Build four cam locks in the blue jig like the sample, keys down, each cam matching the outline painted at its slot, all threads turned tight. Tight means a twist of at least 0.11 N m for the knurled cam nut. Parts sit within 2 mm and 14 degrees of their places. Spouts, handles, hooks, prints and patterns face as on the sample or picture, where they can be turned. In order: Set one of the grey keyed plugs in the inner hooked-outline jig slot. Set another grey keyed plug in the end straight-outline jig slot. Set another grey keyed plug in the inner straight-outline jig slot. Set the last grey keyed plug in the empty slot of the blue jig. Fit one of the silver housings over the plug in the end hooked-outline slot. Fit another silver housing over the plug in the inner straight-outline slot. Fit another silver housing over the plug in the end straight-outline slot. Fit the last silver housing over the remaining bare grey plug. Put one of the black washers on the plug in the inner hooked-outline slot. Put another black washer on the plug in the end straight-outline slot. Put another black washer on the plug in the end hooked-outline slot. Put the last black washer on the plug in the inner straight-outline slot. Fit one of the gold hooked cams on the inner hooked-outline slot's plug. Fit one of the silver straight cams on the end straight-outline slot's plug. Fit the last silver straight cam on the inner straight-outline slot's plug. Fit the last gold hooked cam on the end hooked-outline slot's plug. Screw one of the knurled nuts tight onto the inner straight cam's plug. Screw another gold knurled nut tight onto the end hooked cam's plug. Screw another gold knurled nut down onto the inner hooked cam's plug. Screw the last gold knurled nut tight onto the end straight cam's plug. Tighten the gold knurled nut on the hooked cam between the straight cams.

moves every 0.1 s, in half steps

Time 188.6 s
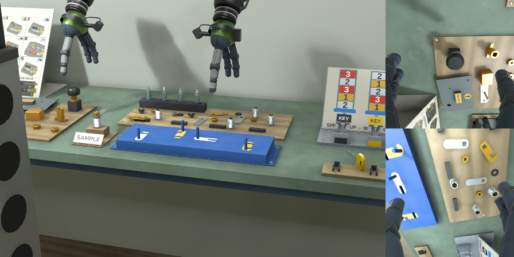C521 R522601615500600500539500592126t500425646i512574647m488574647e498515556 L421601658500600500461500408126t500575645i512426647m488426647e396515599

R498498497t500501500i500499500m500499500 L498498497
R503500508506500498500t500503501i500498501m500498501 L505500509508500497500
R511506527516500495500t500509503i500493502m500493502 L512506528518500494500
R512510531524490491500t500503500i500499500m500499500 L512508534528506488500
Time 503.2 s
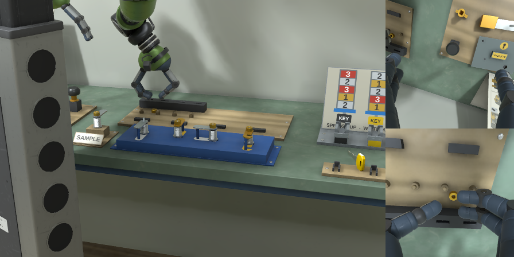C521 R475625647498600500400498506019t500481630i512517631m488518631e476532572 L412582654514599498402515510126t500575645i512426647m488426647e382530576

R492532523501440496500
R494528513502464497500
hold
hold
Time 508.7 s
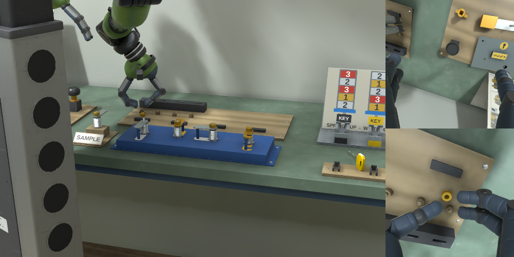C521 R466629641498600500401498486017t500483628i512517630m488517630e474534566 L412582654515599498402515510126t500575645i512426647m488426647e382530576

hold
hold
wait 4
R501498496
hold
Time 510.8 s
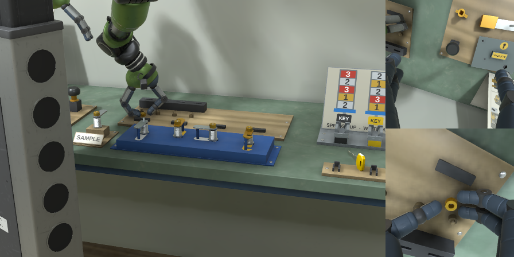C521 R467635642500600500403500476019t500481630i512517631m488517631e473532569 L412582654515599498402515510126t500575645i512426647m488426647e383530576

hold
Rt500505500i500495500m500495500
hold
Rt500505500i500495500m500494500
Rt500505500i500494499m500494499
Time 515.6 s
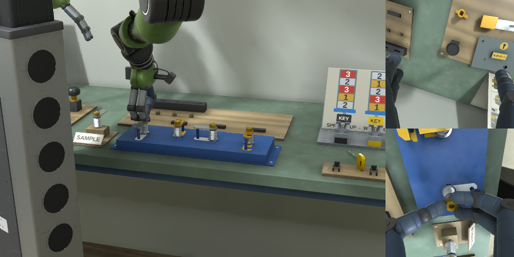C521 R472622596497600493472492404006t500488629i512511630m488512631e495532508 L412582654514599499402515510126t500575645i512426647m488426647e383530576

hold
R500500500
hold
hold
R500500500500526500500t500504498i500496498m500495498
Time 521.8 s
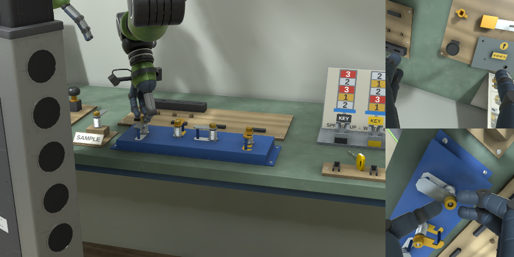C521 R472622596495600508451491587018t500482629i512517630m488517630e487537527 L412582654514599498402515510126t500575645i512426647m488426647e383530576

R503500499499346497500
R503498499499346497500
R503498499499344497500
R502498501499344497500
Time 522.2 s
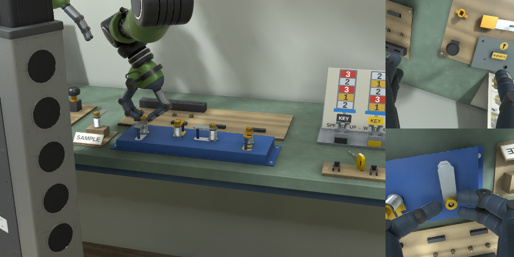C521 R472622596491600502403491523018t500482629i512517630m488517630e490536523 L412582654515599498402515510126t500575645i512426647m488426647e383530576

R502500501499344497500
R501498503501344498500
R500500500501346498500
R500498500503350499500
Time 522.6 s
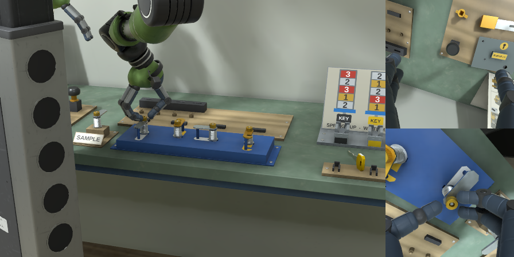C521 R472622596493600495418491444018t500482629i512517630m488517630e494534515 L412582654515599498402515510126t500575645i512426647m488426647e383530576

R497498501503356499500
R499498502503368499500
R499498502503382499500
R499498504504410501500
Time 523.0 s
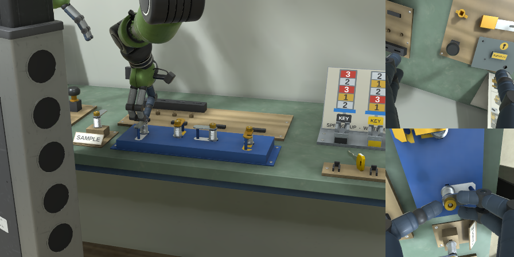C521 R472622595498600491476491403018t500482629i512517630m488517630e494532508 L412582654514599499402515510126t500575645i512426647m488426647e383530576

R499498504504444501500
hold
R502500501
hold
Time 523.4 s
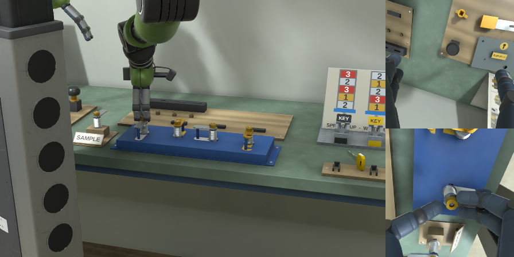C521 R472622596500600493500493400018t500482629i512517630m488517630e493532506 L412582654514599499402515510126t500575645i512426647m488426647e383530576

hold
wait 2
Rt500501500i500499500m500499500
R499500497t500503499i500498499m500498499
Rt500504500i500495500m500495500
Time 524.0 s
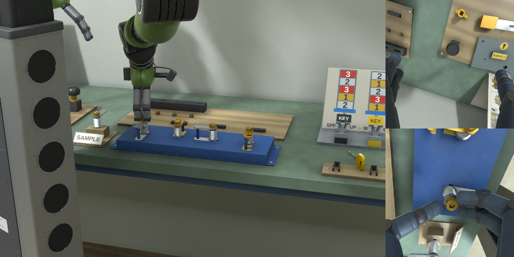C521 R472622596500600493500493400016t500483629i512516630m488516630e493532506 L412582654514599499402515510126t500575645i512426647m488426647e383530576

Rt500504500
Rt500504501i500496501m500496501
Rt500504501i500496501m500495501
Rt500499500i500495500m500499500
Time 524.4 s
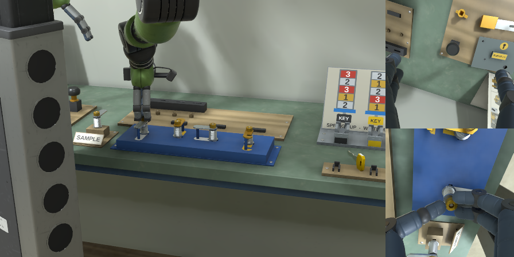C521 R472622596500600493500493400008t500487630i512512631m488513631e493531506 L412582654514599499402515510126t500575645i512426647m488426647e383530576

Rt500498500i500495500m500500499
Rt500501500i500499500m500498499
Rt500505498i500500499m500497499
Rt500507497i500499498m500496499
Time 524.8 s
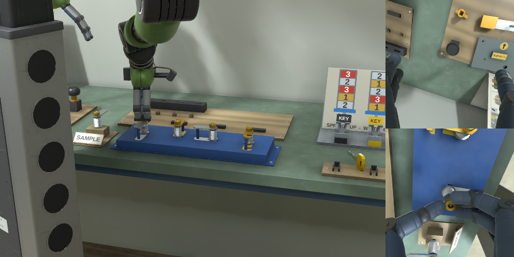C521 R472622596500600493500493400007t500486630i512509631m488512631e493531505 L412582654514599499402515510126t500575645i512426647m488426647e383530576

R500500500498504499500i500498498
R500500500498526499500m500495498
R501502498498556499500
R501502498500590500500m500494497
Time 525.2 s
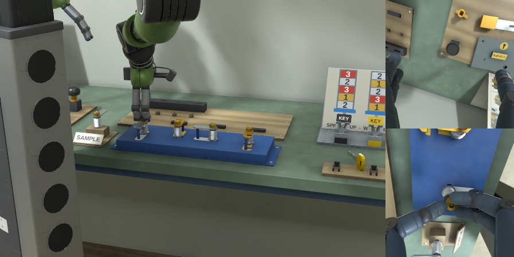C521 R472622596500600492494492401005t500488629i512509630m488513631e493532507 L412582654514599499402515510126t500575645i512426647m488426647e383530576

R501500498500616500500i500498499
R502500501503634499500t500505498m500493497
R502500501502646497500t500505497i500497499
R502500501502652497500m500493496
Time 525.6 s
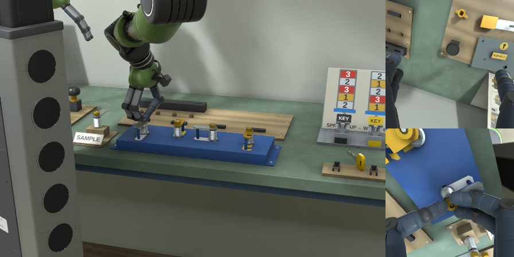C521 R472622595493600493432491427005t500489629i512509630m488512631e495533512 L412582654514599499402515510126t500575645i512426647m488426647e383530576

R502500501501656496500
R500500500499656497500
R500500500499656497500
R499500497498656499500
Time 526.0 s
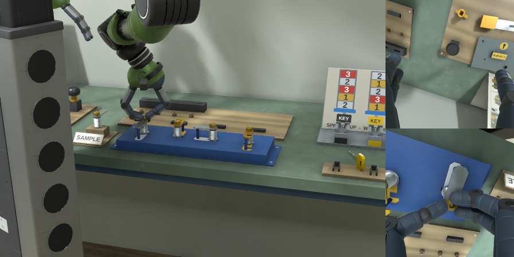C521 R472622595491600501400491500004t500489628i512508630m488512631e492536521 L412582654514599499402515510126t500575645i512426647m488426647e382530576

R499500497498656499500
R499500497498656499500
R498500499497656501500
R498500499497654501500
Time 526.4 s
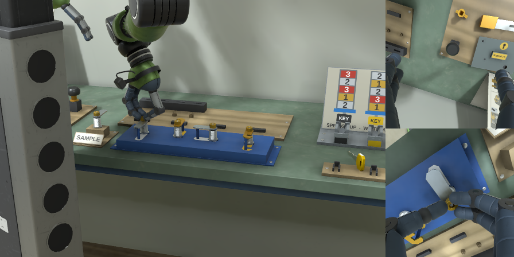C521 R472622595494600507426491566004t500489628i512508629m488512631e488537527 L412582654514599499402515510126t500575645i512426647m488426647e382530576

R498500499497654501500
R498500499497654501500
R498500499497656501500
R498500499497656501500
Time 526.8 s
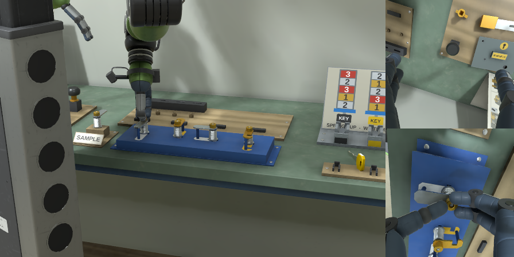C521 R471622596501600509508491599004t500489628i512508630m488512631e485537527 L412582654515599498402515510126t500575645i512426647m488426647e383530576

R498500499497656501500
R498500499499656502500
R498500499499656502500
R498500499499656502500
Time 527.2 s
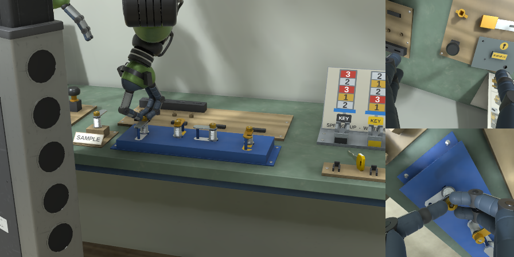C521 R471622596507600505579491561004t500489628i512508630m488512631e484537522 L412582654514599498402515510126t500575645i512426647m488426647e383530576

R500500500499656502500t500504498i500498500m500492495
R500500500499656502500
R501500498502654501500
R501500498502650501500
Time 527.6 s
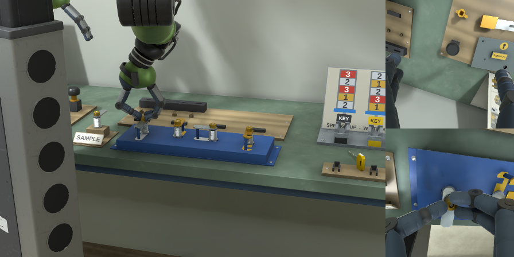C521 R472622596508600498598491483004t500489628i512508630m488512631e483534513 L412582654515599498402515510126t500575645i512426647m488426647e383530576

R501500498502644501500
R500498500502632501500
R500498500503618499500
R499498502503590499500t500502499i500499500m500496498
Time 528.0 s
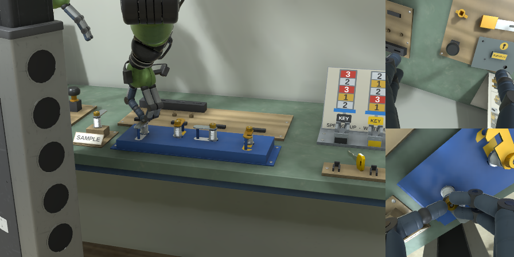C521 R472622595505600492562491422004t500489628i512508630m488512631e486532506 L412582654515599499402515510126t500575645i512426647m488426647e383530576

R498498503504556501500t500499500i500499500m500500501
Rt500498500i500502500m500502500
Rt500497500i500503500m500503500
Rt500496500i500505500m500504499
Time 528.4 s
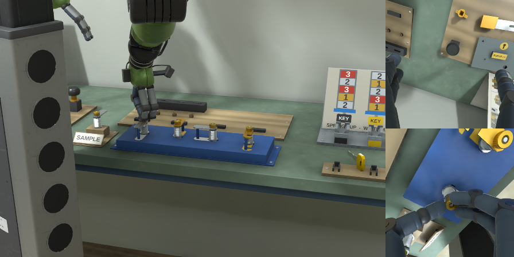C521 R472622596503600493541493409007t500487629i512509630m488514632e489532505 L412582654514599499402515510126t500575645i512426647m488426647e383530576

Rt500496500i500508500m500504499
hold
Rt500498501i500505501m500501500
Ri500502501
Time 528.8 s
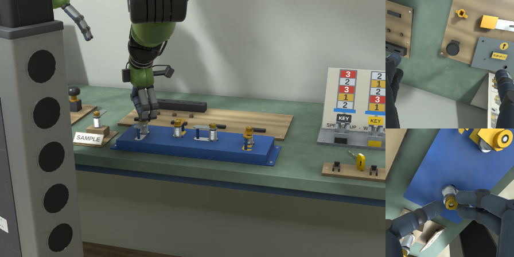C521 R472622596503600493541493409017t500483629i512516630m488517631e489532505 L412582654514599499402515510126t500575645i512426647m488426647e383530576

hold
hold
R498500499498472499500
R498500499498442499500
R498500499500406500500
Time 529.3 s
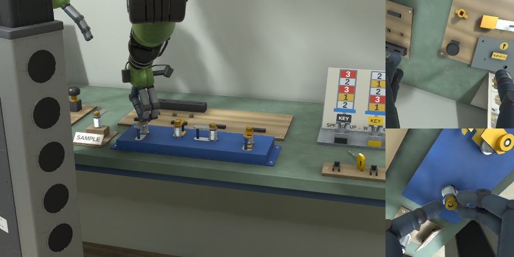C521 R472622596504600493550492414018t500482630i512517631m488517631e488532505 L412582654514599499402515510126t500575645i512426647m488426647e383530576

R497500501500380500500
R494498501501362503500
R494498501501350503500
R494498501502346504500
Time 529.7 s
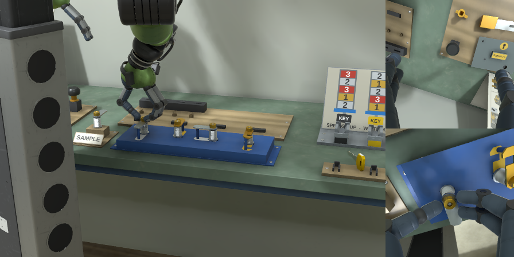C521 R472622595509600496593491464018t500482630i512517631m488517631e484534510 L412582654514599499402515510126t500575645i512426647m488426647e382530576

R497498501501344503500
R498498499499344504500
R499498497499344502500
R499498497497344501500
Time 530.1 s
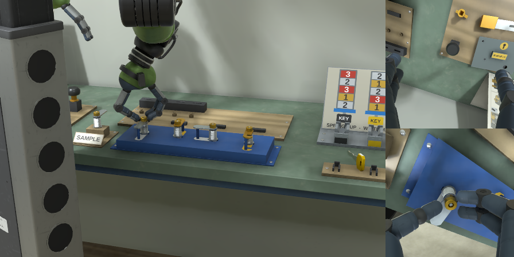C521 R471622596507600505590491544018t500482630i512517631m488517631e484536519 L412582654514599499402515510126t500575645i512426647m488426647e382530576

R499498497497346501500
R499498497497346501500
R501500496497346501500
R501500496497346501500
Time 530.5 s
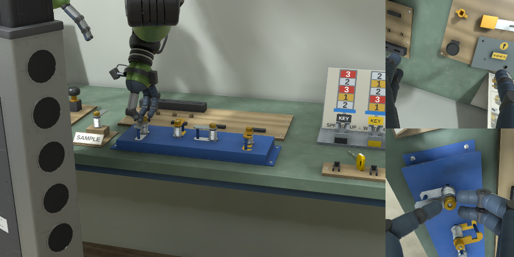C521 R472622595502600509528491595018t500482630i512517631m488517631e485537526 L412582654514599498402515510126t500575645i512426647m488426647e382530576

R502498497498346499500
R502498497498346499500
R502498497498344499500
R502500497498344499500
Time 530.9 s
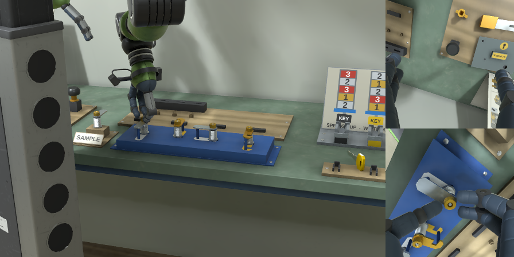C521 R472622595495600508450491586018t500482630i512517631m488517631e487537527 L412582654514599498402515510126t500575645i512426647m488426647e383530576

R503500499499344497500
R503498499499344497500
R503498499499344497500
R503498499499344497500
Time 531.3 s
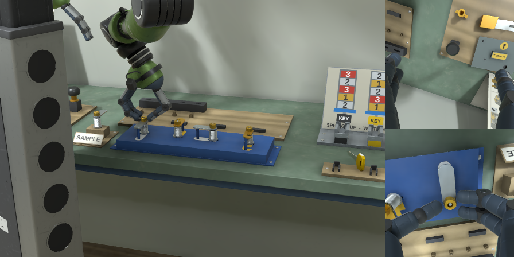C521 R472622595492600503405491531018t500482630i512517631m488517631e490536523 L412582654515599498402515510126t500575645i512426647m488426647e383530576

R502500501501344498500
R502498501501346498500
R500498500501346498500
R500498500501350498500
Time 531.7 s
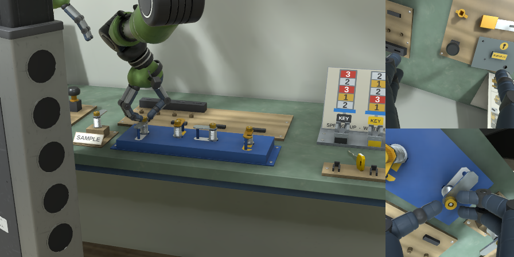C521 R472622596493600495419491442018t500482630i512517631m488517631e495534515 L412582654514599498402515510126t500575645i512426647m488426647e383530576

R499500502502356501500
R499500502502370501500
R501498503503384502500
R501498503504414501500
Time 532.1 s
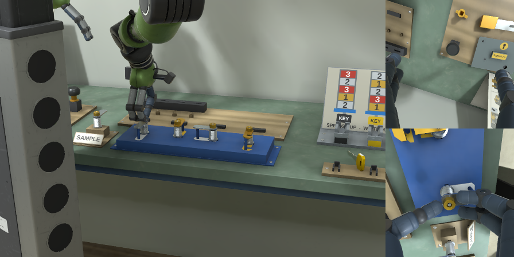C521 R472622595498600490477490403018t500482630i512517631m488517631e494532508 L412582654514599499402515510126t500575645i512426647m488426647e383530576

R501498506504446501500
hold
hold
hold
